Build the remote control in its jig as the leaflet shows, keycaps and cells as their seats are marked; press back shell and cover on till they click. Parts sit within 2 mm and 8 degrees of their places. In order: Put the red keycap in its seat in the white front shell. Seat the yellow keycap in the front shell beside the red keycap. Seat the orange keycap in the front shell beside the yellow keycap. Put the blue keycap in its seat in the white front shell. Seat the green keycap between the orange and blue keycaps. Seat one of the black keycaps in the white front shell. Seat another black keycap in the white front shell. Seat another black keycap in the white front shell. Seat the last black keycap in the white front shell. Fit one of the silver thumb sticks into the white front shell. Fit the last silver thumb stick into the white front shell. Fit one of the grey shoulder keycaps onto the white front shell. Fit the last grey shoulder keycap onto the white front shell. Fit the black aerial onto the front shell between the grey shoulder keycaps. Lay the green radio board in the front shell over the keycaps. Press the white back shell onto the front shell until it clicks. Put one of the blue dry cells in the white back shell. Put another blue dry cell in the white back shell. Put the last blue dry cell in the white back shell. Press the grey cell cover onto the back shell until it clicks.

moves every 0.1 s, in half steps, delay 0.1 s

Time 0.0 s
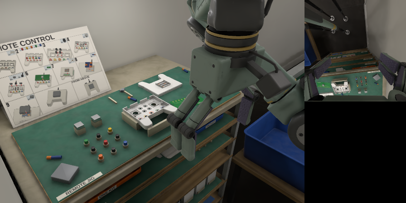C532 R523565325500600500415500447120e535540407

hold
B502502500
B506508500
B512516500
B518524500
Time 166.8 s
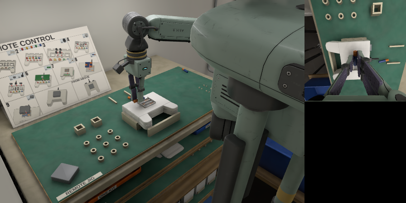C532 R487610434500600500438500579010e571567456

R524514518
R511510510500498500500
hold
R500500500
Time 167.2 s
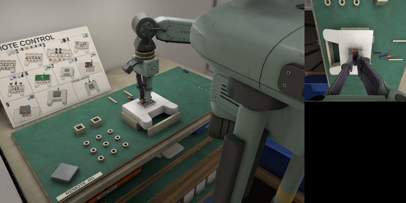C532 R492612438500600500435500576010e579570454

R498500499501500498500
hold
hold
hold
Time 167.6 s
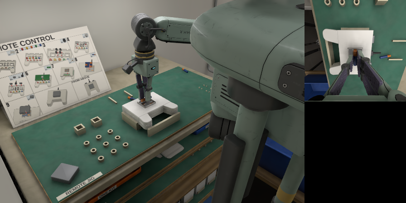C532 R492612438500600500435500576010e578570455

R500506500
R500512500
R500514500
R500510500
R500506500
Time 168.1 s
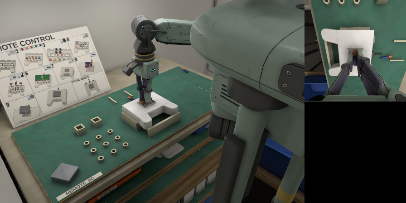C532 R492614438500600500435500576010e579571455

R499506502
hold
hold
hold
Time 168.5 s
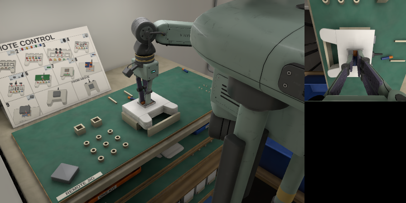C532 R492615438500600500435500576010e579571455

R500500500501498498504
hold
R500494500500500500500
R499480502
R496470509500484500509e499474493
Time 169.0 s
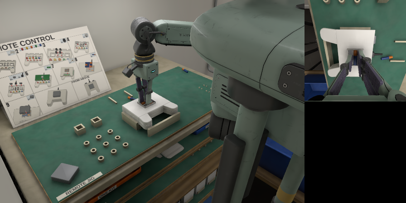C532 R492615438501600500435500576014e578571455

R487470523500458500500e492470494
R481480535500434500500e484486501
R476496544500422500500e482496505
R475506548500414500500e477512511
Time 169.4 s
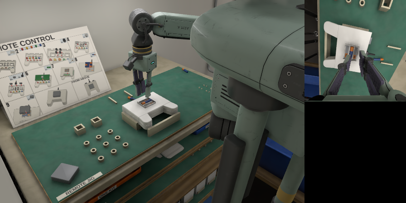C532 R489609442501600500417500556023e577567454

R475512548500414500500e479502507
R475516548500414500500e480506508
R475522548500412500500e477516511
R475530548500414500500e480510508
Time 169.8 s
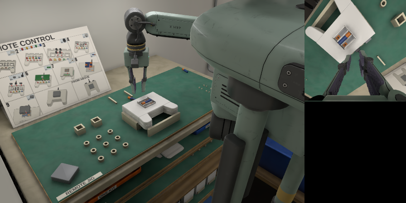C532 R484611453501600500400501496023e572568456

R475536548502414501500e480514508
R477538542501422503500e481528511
R481542535501434503500
R484538528502450501500
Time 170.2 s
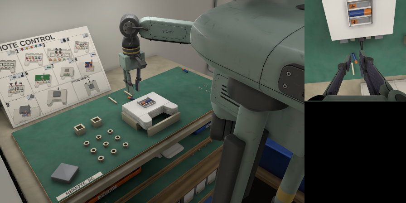C532 R478618462500600500421500439023e567572458

R490526517502468501500
R493516510500480500500
hold
hold
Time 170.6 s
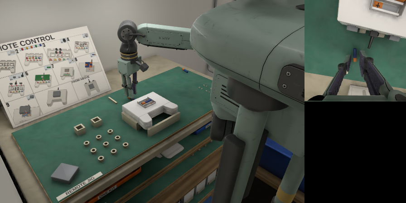C532 R476625467500600500440500420023e565577460

hold
hold
hold
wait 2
R500502500500502500491
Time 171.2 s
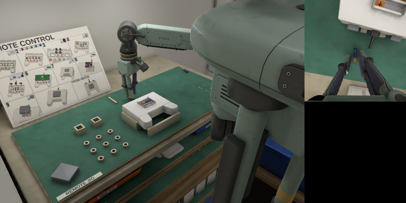C532 R476625467500600500441500420023e565577460

hold
R500508500
R500514500
R500520500
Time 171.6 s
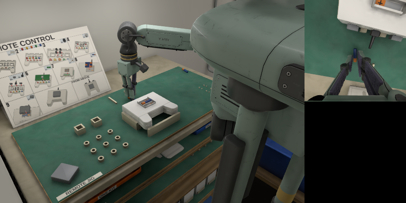C532 R476626467500600500440500420014e565578460

R500520500
R500516500
R500510500500500500494
hold
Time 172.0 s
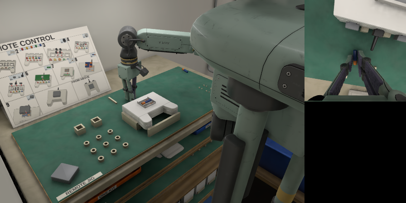C532 R476630467500600500440500420014e565580460

hold
hold
R500498500
R503484499500504500500
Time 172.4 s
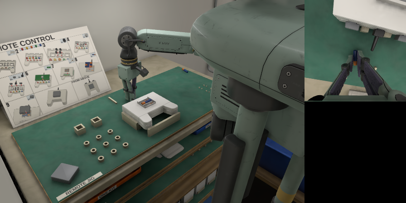C532 R476630467500600500440500420010e565580460

R505466494500510500500
R512446479498532504500
R519436465496554505500
R524444454495572506500
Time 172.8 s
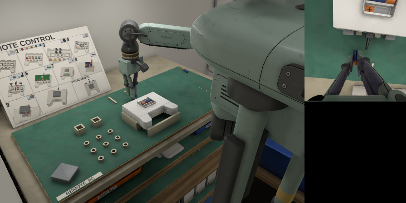C532 R478622464498600499427498431010e567576459

R527460449494580508500
R530474448496584509500
R530480448497584510500
R531484446497584510500
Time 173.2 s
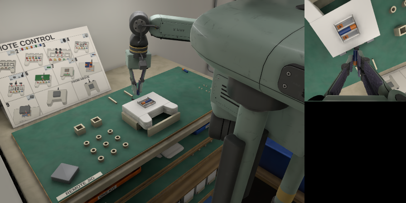C532 R484614454492600499402492482010e576570455

R531488446499584511500
R530492448500584509500
R528494451500580509500e535478474
R525498457503572508500e524488483
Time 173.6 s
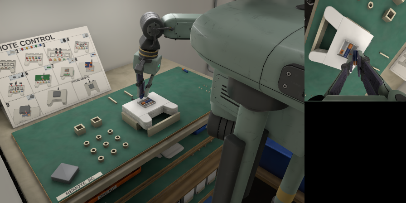C532 R490611442486599507411484542010e587561448

R521502466504560506500e513496491
R515504474501542503500e502506501
R510506483499526502500e498508504
R505504494500514500500e499502502
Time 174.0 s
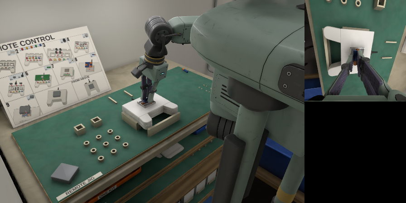C532 R494612435486598515434480572010e591560445

hold
hold
hold
hold
hold
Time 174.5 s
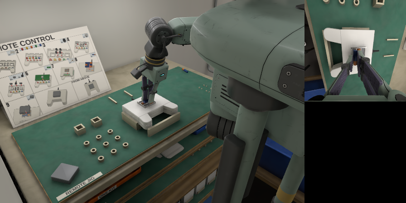C532 R495612435487598515437480575010e590561446

hold
R500502500
R500504500
R501508498
R501510498
R500510500
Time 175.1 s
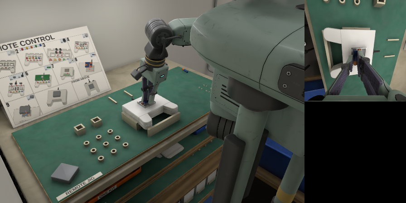C532 R495613435487598516436480575010e590561446

R500508500
R500508500
R500506500
hold
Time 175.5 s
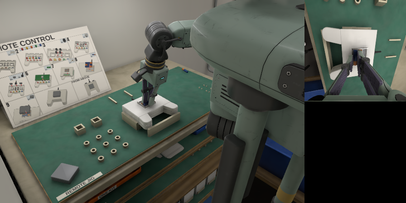C532 R495615435487598515437480575010e591561446

hold
hold
R500502500500500500504
hold
R500494500
